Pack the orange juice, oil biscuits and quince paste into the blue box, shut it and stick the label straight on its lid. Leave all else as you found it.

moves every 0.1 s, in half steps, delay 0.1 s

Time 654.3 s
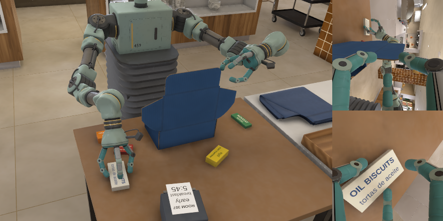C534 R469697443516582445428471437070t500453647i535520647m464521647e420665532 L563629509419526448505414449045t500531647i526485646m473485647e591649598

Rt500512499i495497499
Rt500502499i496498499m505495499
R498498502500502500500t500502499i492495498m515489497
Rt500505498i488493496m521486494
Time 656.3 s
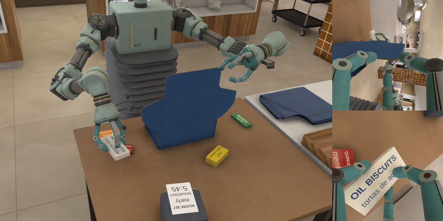C534 R463683466532583454452472417046t500459646i515509642m472519647e401668536 L563629509419526448505414449045t500531647i526485646m473485647e591649598

R529450617508452497500
R547446613508452497500
R560442607505452495500m508483495
R575444599505450495500
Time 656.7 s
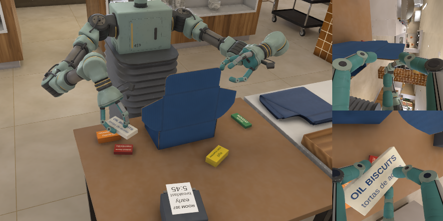C534 R470674488546583468479476405046t500459646i515509642m471519647e393664537 L563629509419526448505414449045t500531647i526485646m473485647e591649598

R585446594505450495500
R596454584503450496500e565480471
R603462575501452496500e579488474
R608474567500452498500e594496476
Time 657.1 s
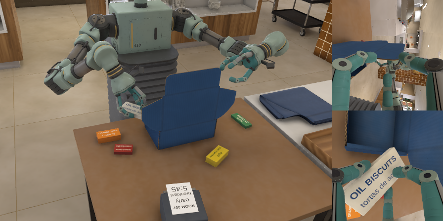C534 R483668501554583482502478403047t500459646i515509642m470519647e398660534 L563629509419526448505414449045t500531647i526485646m473485647e591649598

R610484558500452498500e600502481
R611498550498452498500e607508486
R610510540498452498500e610516494
R611522534496454497500e613522501
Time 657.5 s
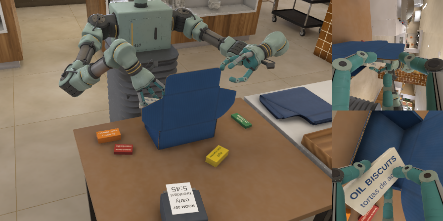C534 R502666510557582497529477407047t500459646i515509642m470519647e413659530 L563629509419526448505414449045t500531647i526485646m473485647e591649598

R611534530494454497500e616526509
R610550524494454499500e617534519
R608562520494454499500
R597580516494460499500
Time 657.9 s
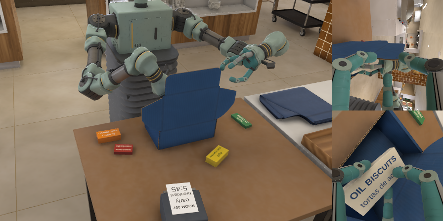C534 R521672515557582511553474419047t500459646i515509642m470519647e432663531 L563629509419526448505414449045t500531647i526485646m473485647e591649598

R580594514494466499500
R554596509494476499500
R529586506496486499500e539550535
R510570503e522544529
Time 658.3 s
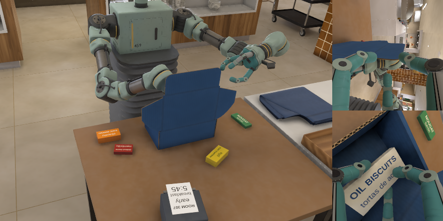C534 R534690517554582519567472432047t500459646i515509642m470519647e448672538 L563629509419526448505414449045t500531647i526485646m473485647e591649598

R500556502
R498534500
hold
hold
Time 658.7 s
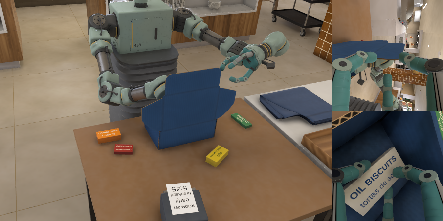C534 R535697517554582519568471432047t500459646i515509642m470518647e449677541 L563629509419526448505414449045t500531647i526485646m473485647e591649598

hold
R496496502
hold
Rt500506499m506493498
Rt500501500m501500500
Rt500498500i501501500m499501500
Rt500497500i503502500m497500500
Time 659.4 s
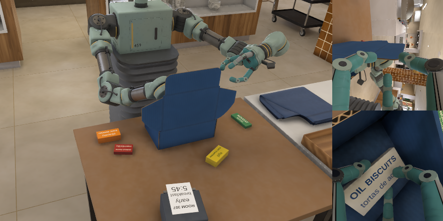C534 R535697517554582519568471432048t500458647i515509642m470520647e449677541 L563629509419526448505414449045t500531647i526485646m473485647e591649598

Rt500497500i504502501m497500500
Rt500493500i513507503m492503500
Rt500483500i526514504m485508499
Rt500481499i525514503m487507499
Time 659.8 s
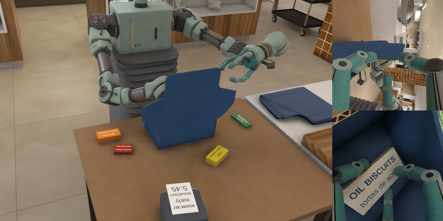C534 R535697517554582519568471432061t500453647i523514644m464522647e449677541 L563629509419526448505414449045t500531647i526485646m473485647e591649598

Rt500481499i519510502m491504500
Rt500485498i509505500m497501500
Rt500488499
Ri502501500
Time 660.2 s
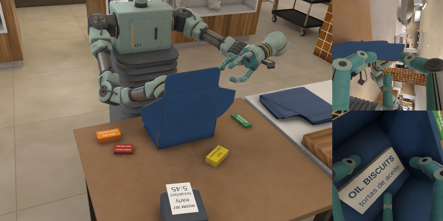C534 R535696517554582520568471432095t500439646i545526647m453527647e449677541 L563629509419526448505414449045t500531647i526485646m473485647e591649598

R496492502t500493500i501501500
R496470502t500495500
R490440501
R480412501498502500500t500506501
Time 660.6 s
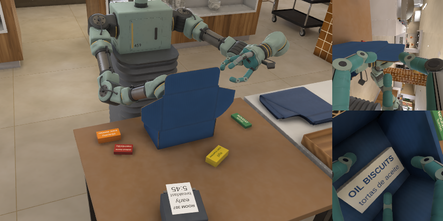C534 R535695517554582520568472432101t500432646i546527646m453527647e449676540 L563629509419526448505414449045t500531647i526485646m473485647e591649598

R459398497496504501500t500511501
R435398494496508502500t500512501e453446464
R412406489496510502500t500508500
R395418485496510502500t500504500
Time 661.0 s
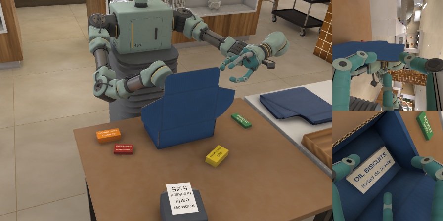C534 R528679516554583516566471431094t500443647i546527646m453527647e441665533 L563629509419526448505414449045t500531647i526485646m473485647e591649598

R385432481496508502500
R376448478498506502500e399464481
R373470472500504502500e400478491
R372492464504500501500e405492500
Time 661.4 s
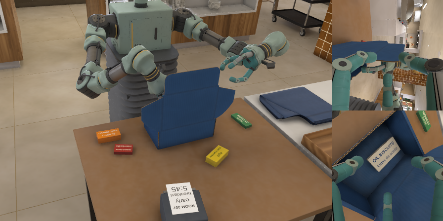C534 R512669513553584512563470428092t500445647i546527646m453527647e428660530 L563629509419526448505414449045t500531647i526485646m473485647e591649598

R374512460504496501500e410506510
R377528457506492499500e419514515
R378536459506492499500e424518518
R376538462506492499500
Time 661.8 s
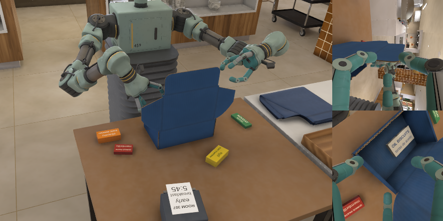C534 R491669507553584514564472428092t500445647i546527646m453527647e411660531 L563629509419526448505414449045t500531647i526485646m473485647e591649598

R375534468504492498500
R372528474
R372526480500496498500e425508530
R375528486498498498500e430512533
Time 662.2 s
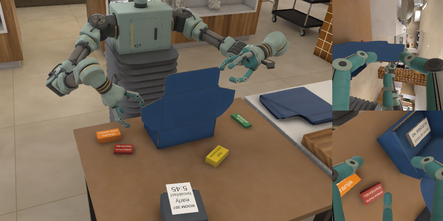C534 R470676501554582519567473431092t500445647i546527646m453527647e397662535 L563629509419526448505414449045t500531647i526485646m473485647e591649598

R396534493498498498500
R431542499
R464538503
hold
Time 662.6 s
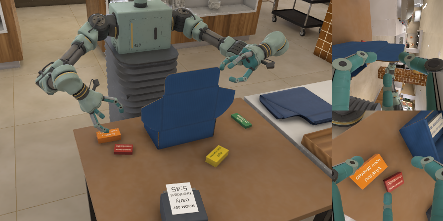C534 R452681499554582519567471432092t500445647i546527646m453527647e386665541 L562629509419526448505414449045t500531647i526485646m473485647e591649598

R496508502
hold
hold
hold
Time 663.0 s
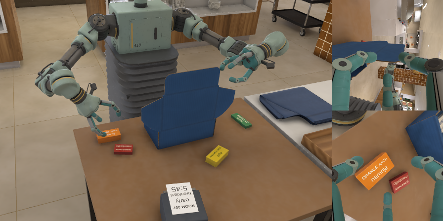C534 R450685499554582519567471432092t500445647i546527646m453527647e385666542 L563629509419526448505414449045t500531647i526485646m473485647e591649598

R507516505t500507500i493496500m507496500
R515536506t500510500i489494500m510494500
R521552507t500510500i490494500m510494500
R521556507t500512500i490494500m510494500e527546509
R513550506t500512500i490494500m510494500e525542509
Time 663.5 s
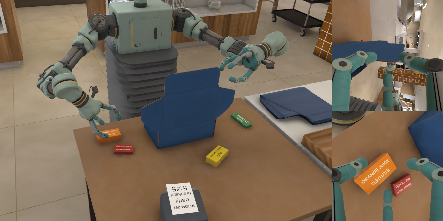C534 R452690499554582519567472432074t500454647i538522647m461523647e386670543 L562629509419526448505414449045t500531647i526485646m473485647e591649598

R507542505t500512500i490494500m510494500
R502524504t500513500i490494500m511494500
Rt500502499i498499499m502498499
Rt500504498i496498498m505495497
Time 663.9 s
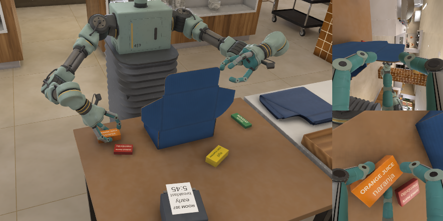C534 R454697500554582519567471432049t500467647i527516647m471518647e388676545 L563629509419526448505414449045t500531647i526485646m473485647e591649598

Rt500507496i492495496m510490495
Rt500509497i491495496m511490495
Rt500511497i491495497m513489496
hold
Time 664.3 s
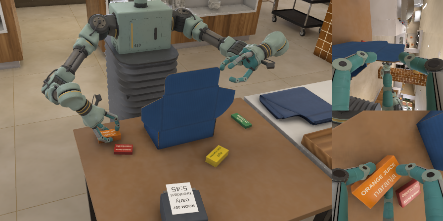C534 R454698500554582519567472432041t500469646i518511643m473518646e388676545 L563629509419526448505414449045t500531647i526485646m473485647e591649598

Rm511488496
Rm510486495
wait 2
R504470503
R515440506
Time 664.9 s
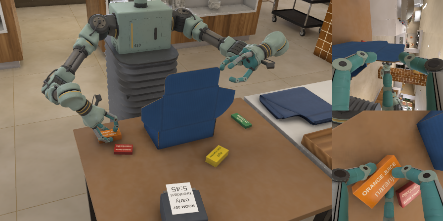C534 R454698500554582519567472432037t500469646i515508642m474519646e388676545 L563629509419526448505414449045t500531647i526485646m473485647e591649598

R534408512498498498500
R555394519498496498500e527446460
R578394526
R595402532498496500500m509485495
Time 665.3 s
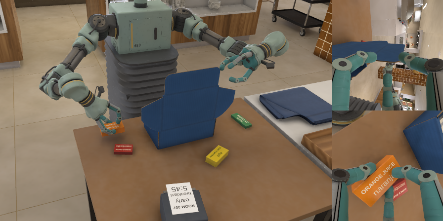C534 R458686501554582519568471432037t500469646i514508642m474518646e389669541 L562629509419526448505414449045t500531647i526485646m473485647e591649598

R605412535496500501500
R614424538e580464461
R622440539496504501500e592474466
R628460538496504502500e605484470
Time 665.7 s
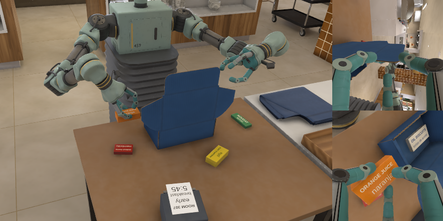C534 R475672506554582518568470433037t500469646i514508642m473517646e398661534 L563629509419526448505414449045t500531647i526485646m473485647e591649598

R632480537e610494478
R634496535e617504487
R633510533502498500500e621514496
R633520533
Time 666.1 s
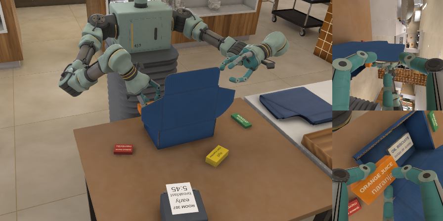C534 R497667512553583516568470433037t500468646i514508642m473517646e416659530 L563629509419526448505414449045t500531647i526485646m473485647e591649598

R631532531504496498500
R627540530502496498500
R619554529502494498500e613538532
R606568526502494498500e606546539
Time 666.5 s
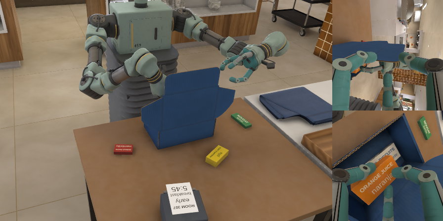C534 R519672517553583519569471434037t500468646i514509642m473517646e435662531 L563629509419526448505414449045t500531647i526485646m473485647e591649598

R579576520502496498500e580554542
R548578512502498498500
R521568505 L496496502
R504556503m509485495
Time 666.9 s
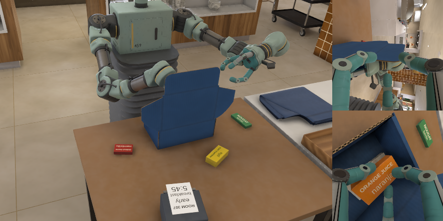C534 R535686520553582522571472435037t500468646i514509642m473517646e450672538 L563629509419526448505414449045t500531647i526485646m473485647e591649598

R499534504
hold
hold
hold
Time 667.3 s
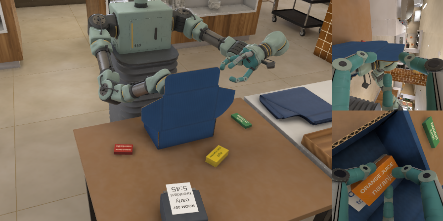C534 R536691521554582521570471435037t500469646i514509642m474518646e450674540 L563629509419526448505414449045t500531647i526485646m473485647e591649598

hold
hold
R498498500500500500500
hold
hold
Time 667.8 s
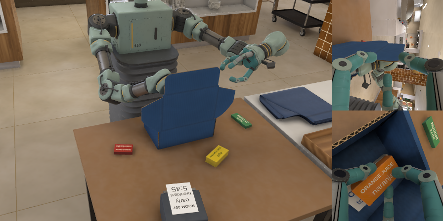C534 R536691520554582521570471435037t500469646i514509642m474518646e450674540 L563629509419526448505414449045t500531647i526485646m473485647e591649598

Rm508484495
hold
R498496502
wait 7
Rt500510497m510490496
Rt500504499m504494499
Rt500499500m499500500
Rt500498500i502501500m498500500
Rt500497500i503502501m497501500
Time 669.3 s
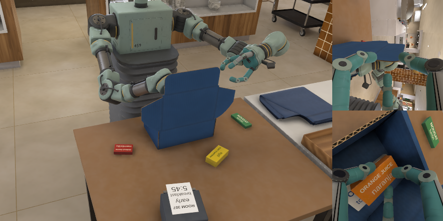C534 R536690521553582522570471435040t500467646i514509642m472518646e450674539 L563629509419526448505414449045t500531647i526485646m473485647e591649598

Rt500496500i504502501m497501500
Rt500490500i515509503m491504500
Rt500483500i524514504m485507500
Rt500484500i525514503m485507500
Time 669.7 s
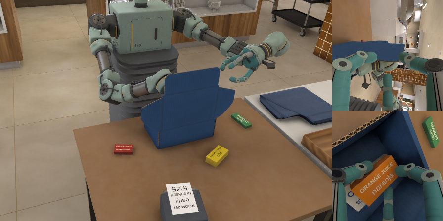C534 R536691520553582522570471435055t500460646i523514644m466521647e450674539 L563629509419526448505414449045t500531647i526485646m473485647e591649598

Ri518510502m490505500
hold
Ri505503500
hold
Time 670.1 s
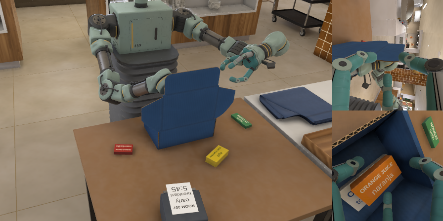C534 R536691521553582522570471435089t500447646i544525647m454527647e450674539 L563629509419526448505414449045t500531647i526485646m473485647e591649598

R496484501i503502500
R494468501
R481444496500502502500
R465424492500504502500
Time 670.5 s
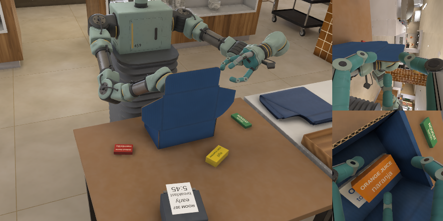C534 R535687520553582521570471435091t500446646i547527647m454527647e449671538 L563629509419526448505414449045t500531647i526485646m473485647e591649598

R437418484501506504500
R412422475501510504500e433450464
R391436470501512504500e415460469
R380448465501514504500e406468476
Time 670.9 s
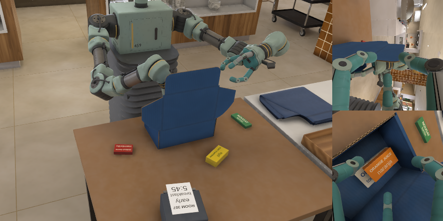C534 R523674516553583519568473431091t500446646i547527647m454527647e439663532 L563629509419526448505414449045t500531647i526485646m473485647e591649598

R376460460501514504500e401474483
R375470456501514504500e402476489
R376482450501516504500e405484496
R380494443500516502500e409490502
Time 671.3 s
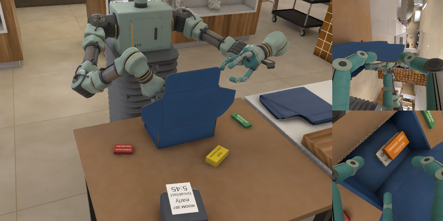C534 R503669509552584514562474426091t500446646i547527647m454527647e421659529 L563629509419526448505414449045t500531647i526485646m473485647e591649598

R385508434500518500500e422504508
R392522427500518498500e435514512
R395530423499518496500e446524517
R399536420498518496500e452524518
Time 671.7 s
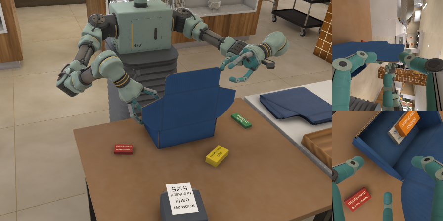C534 R486671498554584510555474421091t500446646i547527647m454527647e411659531 L563629509419526448505414449045t500531647i526485646m473485647e591649598

R403544424498518496500e464526517
R410550427498516496500e474526516
R432554444499514496500e490530513
R459554461
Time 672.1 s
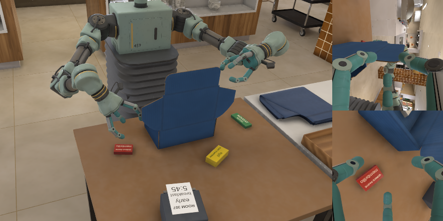C534 R471679485557582504546472416091t500446646i547527647m454527647e403664534 L563629509419526448505414449045t500531647i526485646m473485647e591649598

R481542480
R495524493498502500500
hold
hold
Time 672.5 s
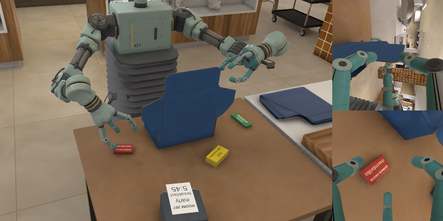C534 R467686481557582502544471415091t500446646i547527647m454527647e402668536 L563629509419526448505414449045t500531647i526485646m473485647e591649598

hold
hold
hold
R501496504
hold
hold
R500496502
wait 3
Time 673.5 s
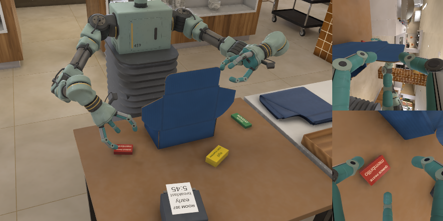C534 R467686481557582502543471415091t500446646i547527647m454527647e402668536 L563629509419526448505414449045t500531647i526485646m473485647e591649598

R508516503t500506500i495497500m505497500
R516536502500502500500t500512500i490494500m510494500
R520552501t500512500i490494500m510494500
R520556501t500512500i490494500m510494500
R514548500t500512500i490494500m510494500
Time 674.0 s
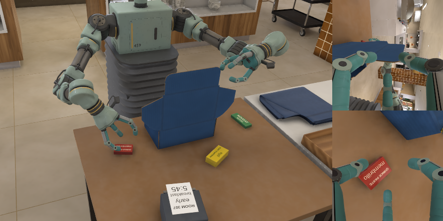C534 R469691481557582501543471414073t500456647i539523647m461522647e404671537 L563629509419526448505414449045t500531647i526485646m473485647e591649598

R508540503t500512500i489494500m510494500
R502524502t500512500i489494500m511494500
Rt500502500i491495500m499500500
Rt500503498i497498498m504495498
